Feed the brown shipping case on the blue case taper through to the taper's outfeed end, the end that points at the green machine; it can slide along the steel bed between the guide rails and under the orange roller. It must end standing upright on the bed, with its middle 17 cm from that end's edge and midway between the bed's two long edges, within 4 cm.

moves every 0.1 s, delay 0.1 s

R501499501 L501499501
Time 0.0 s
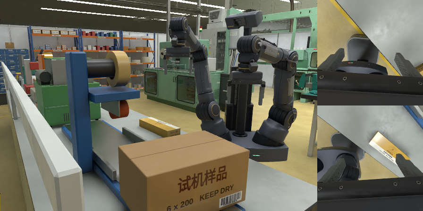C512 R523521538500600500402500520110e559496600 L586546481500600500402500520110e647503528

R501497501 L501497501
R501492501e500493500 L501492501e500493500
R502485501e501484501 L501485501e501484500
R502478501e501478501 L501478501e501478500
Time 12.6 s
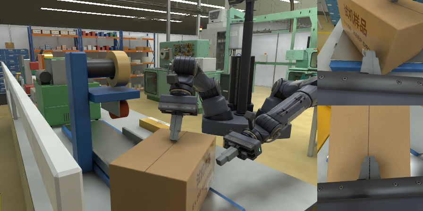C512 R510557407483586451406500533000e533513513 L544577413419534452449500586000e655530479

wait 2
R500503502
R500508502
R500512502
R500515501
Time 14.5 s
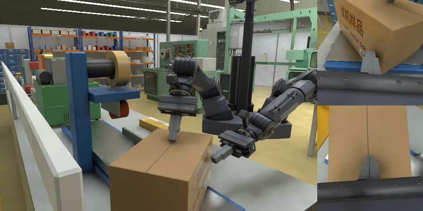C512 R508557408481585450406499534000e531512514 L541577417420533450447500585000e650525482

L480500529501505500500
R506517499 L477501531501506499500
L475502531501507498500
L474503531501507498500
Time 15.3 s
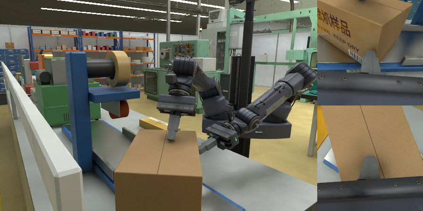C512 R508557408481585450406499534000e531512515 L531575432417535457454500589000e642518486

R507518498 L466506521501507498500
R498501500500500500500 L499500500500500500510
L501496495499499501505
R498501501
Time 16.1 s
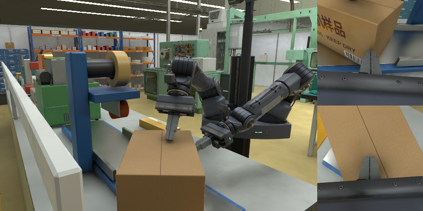C512 R507557408480584450406498534000e531512515 L527576434416535459456500590000e640518487

R503497502500500500540 L503501498501500499500
R504490502500500500540 L508503494
R506481503500500500540 L510506489501501498500
R509476506500500500540 L508508485501501497500
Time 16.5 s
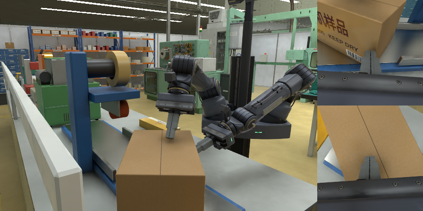C512 R507555408480584450406498534000e532511515 L529577432416537459456500590000e642519486

R511475508500500500540 L505509484501501497500
R513480510500500500540 L501508488501500498500
R513485509500500500540 L499507492501500498500
R510490507500500500540 L495504500
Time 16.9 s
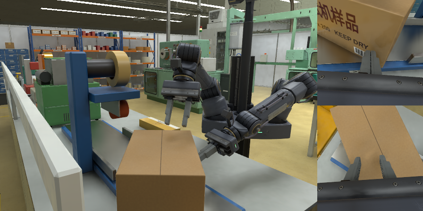C512 R512546411480584450406498535040e533505518 L530581426418541460457500590000e644527483

R507495505500500500540 L492502505501500499500
R503497503500500500540 L489500506
R501499502500500500539 L487499506
L483500508
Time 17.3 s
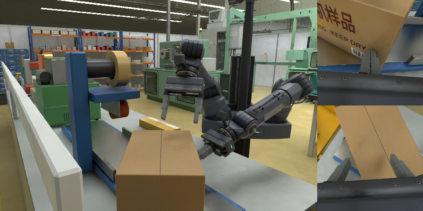C512 R514544412480584450406498534093e533502520 L527581427418542461457500590000e640529484

L480501508
R500500501 L480502509
L481502508
L483502507
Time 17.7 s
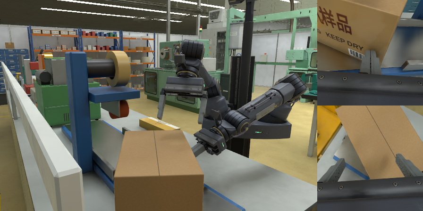C512 R514544412480584450406498535110e533502520 L520581430418542461457500590000e634529487

R500500501 L486501506
L490500505
L492501504
hold
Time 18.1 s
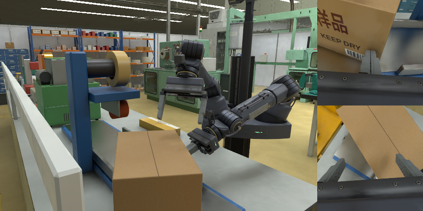C512 R514544412480584450406498535110e533502520 L515581431418542461457500590000e629531489

hold
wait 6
L499500501
L497500500
L496500499
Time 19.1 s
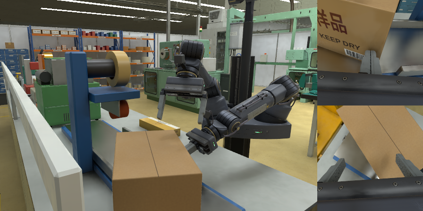C512 R514544412480584450406499535110e533502520 L514582432418542461457500590000e628531490

R501500500 L497500499
R501500500 L496500501
L495500505500499500500
L493501508500498500500
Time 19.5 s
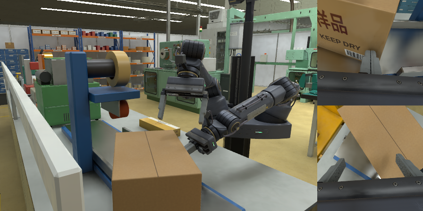C512 R514544412480584450406498534110e533503519 L514581431418542461457500590000e627533490

L490501512500498499500
R498500501 L488502514500497499500
R500500501 L500500499500500500500
hold
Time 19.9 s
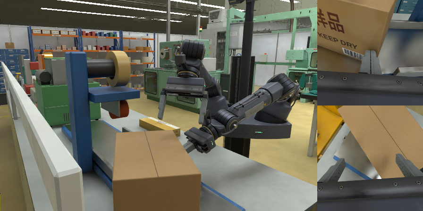C512 R514544412480584450406498535110e533503519 L513581433419542460456499590000e625530491

L500500499
hold
L498499499
R501498502 L500499500500499500540
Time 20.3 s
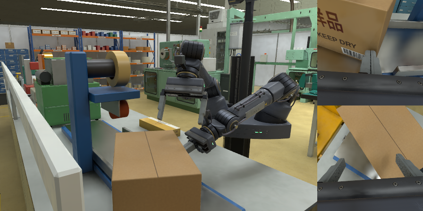C512 R514544412480585450406499535110e533502519 L513581433418542460456499590000e627529491

L512497504500499500540
R500499501 L527494509500499499540
L542489511500498498540
R501498502 L552488512501496498540
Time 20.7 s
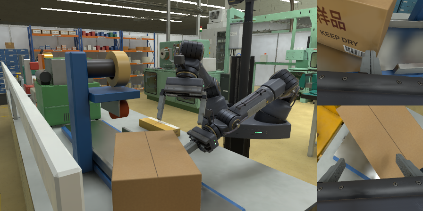C512 R513544412480585450406499535110e533502519 L517580434419542460455499589000e629523491

R492500504499504500500 L555488511502495497540
R484500506499508501500 L554488510503494496540
R480501506498512501500 L554487508503494496540
R482501504498515501500 L554487507503493496540
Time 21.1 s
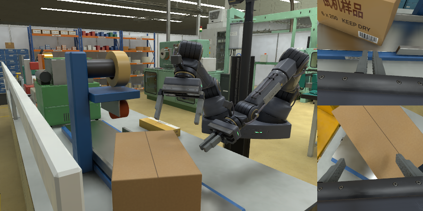C512 R510544413477584451408498540110e532502520 L539576439424547455449499586017e640501496

R484503503498518501500 L555487506503493495540
R487503502497518502500 L554485506503493495540
R488504501497518502500 L555484505503493495540
R488505501497518501500 L555484506503493495535
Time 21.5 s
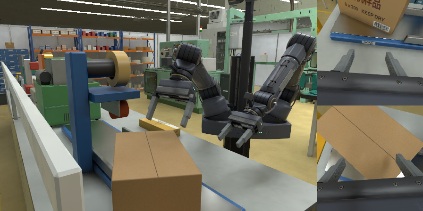C512 R503546414465582455420499560110e534503518 L562570441432553450441499581075e650486504

R488510500498518501500 L555484505503493495500
R490513500498515501500 L553483505503494496500
R494515500499509501500 L550482505502495497500
R497512501 L546482505502496498500
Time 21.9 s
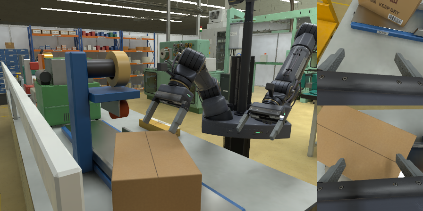C512 R498550414453580463438500578110e539508513 L584564443440559446433500574110e663476513

R500506501 L534486505
R501502502500500500500 L521491503
R501500501 L509495501500500499500
L503498501
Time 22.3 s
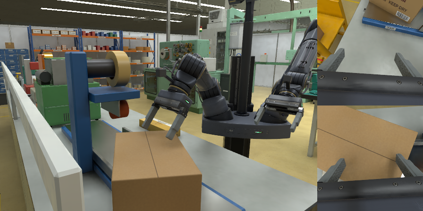C512 R497553414452580464440500580110e539509512 L599558444443561445431500572110e676472518

hold
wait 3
R500499502
hold
R500499502
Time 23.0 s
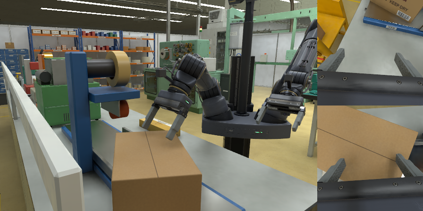C512 R497553413452580464440500580110e539509512 L600558444444562445431501572110e676472519

hold
hold
R500503502
R501510502
R501515501
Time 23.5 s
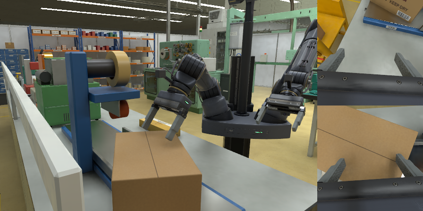C512 R496554414452580464440500580110e538509512 L600558444444562445431501572110e676472519

R500516501
R500515502
R500517501
R502519500501498499500
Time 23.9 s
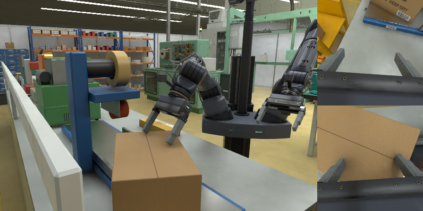C512 R497557414450579463440500580110e538509513 L600558444444562445431501572110e676472519

R507520498502495498500
R512521496502493498500
R517522494502491497500
R522522493503490497500
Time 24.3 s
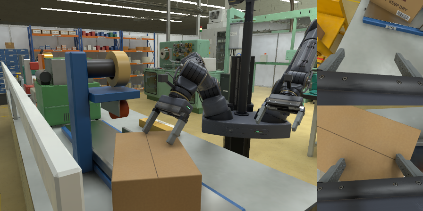C512 R497557414450577461439500579110e538508513 L599558444444562445431501572110e676472518

R527522491503490496500
R531522491503490496500
R530523492504490496500
R528523493504490496500
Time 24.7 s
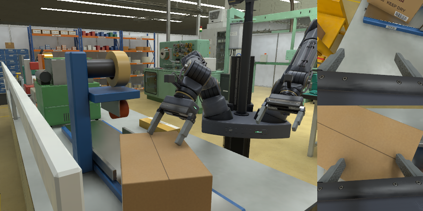C512 R503557411453577457433500574110e538507514 L600558444444562445430501572110e676472518

R527523493504490496500
R526523494504491496500
R527523494504491496500
R528523494504491497500
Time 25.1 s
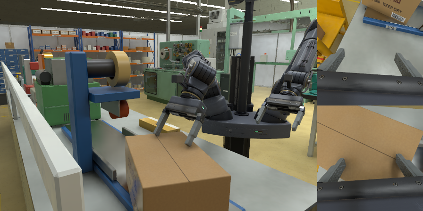C512 R508557409456577454428500569110e539506514 L600558444444562445431501572110e676472518

R529523494504491497500
R527523494504491496500
R526523494505491496500
R524523495505492497500
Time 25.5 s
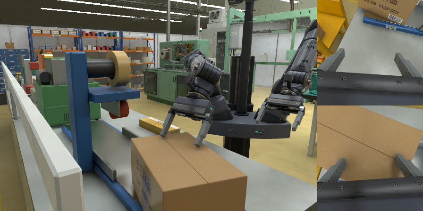C512 R514557407459577451424500564110e541505513 L600558444444562445431501572110e676472518

hold
R514523499504495497500
hold
hold
R510523501
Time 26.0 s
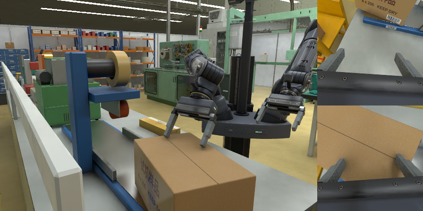C512 R516557406460577450422500562110e541505513 L600558444444562445431501572110e676472518

R505523503505498497500
R500523506505499497500
R495524509505500497500
R492524512504499497500 L500499500
R488524517505497497500 L498499501
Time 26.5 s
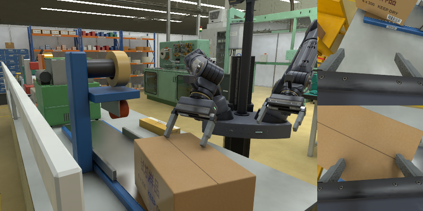C512 R516557406460577450422500562110e541504514 L601558444444562445430500572110e677472518

R484523520505496497500 L497499502
R482523520505496497500
R482523519505497497500
R483523517505497497500
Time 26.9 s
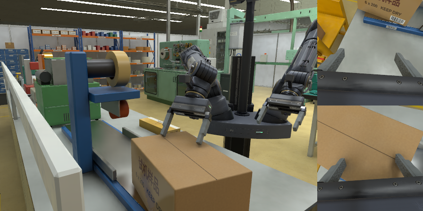C512 R514557410464577447418500557108e536500519 L600558444443562445431501572110e676472519

R483523517504497498500
R484524517504497498500 L498499501
R484524517504497498500 L499499501
R484524518505497498500
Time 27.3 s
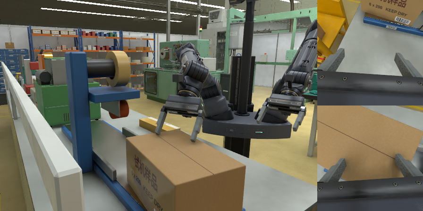C512 R510557415467577445414500551108e531498524 L600558444443562445431500572110e676472519

R483524518505497498500
R483524518505497498500 L498500501
R485524516505498498500
R488524512
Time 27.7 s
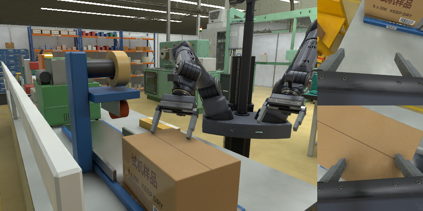C512 R507557419471577443411500546108e527496529 L601557444444562445431500572110e676472519

hold
hold
R493512506
R496501504505502498500
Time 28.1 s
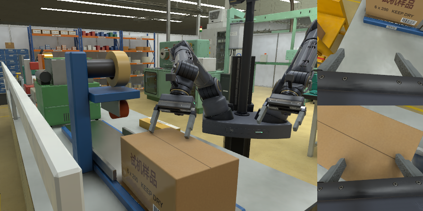C512 R506557420472577442410500545108e527495530 L601558444444562445431500572110e676472519

R498491503504502498500
R500484502502503499500
R507484500500508500500 L500499502
R512492499500515501500 L502499501
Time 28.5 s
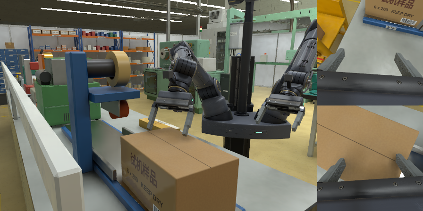C512 R505554420472580447412500547110e527495529 L599558444444562445431501572110e677472519

R513497498500519501500
R512499500499519500500
R510501502499519500500 L499500501
R510502502499519501500 L499500502
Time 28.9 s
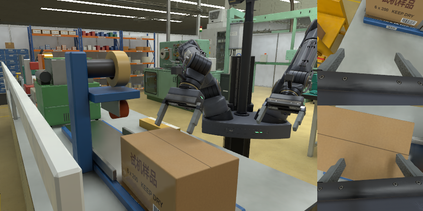C512 R510552419460580455426500567110e536494524 L600557444444562445430501572110e677472519

R511504501500519501500
R511504501500518501500
R507503501500511500500
R503501501
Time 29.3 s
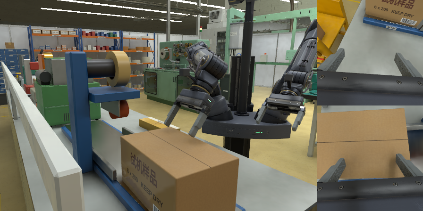C512 R514554420448579467447500585110e545497517 L600558444444562445431501572110e676472519

hold
hold
hold
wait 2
R500500501
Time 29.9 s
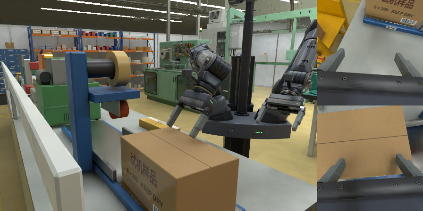C512 R515554419447579469449500586110e546498516 L600558444444562445431501572110e676472519

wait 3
R501503501
R501510501
R500514501
R500515501
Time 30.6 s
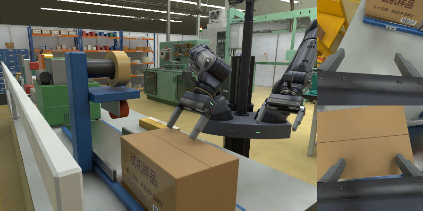C512 R515556419447579469449500586110e546498515 L600558444444562445431501572110e676472519

R499516502
R499517501
R496518501
R491520500
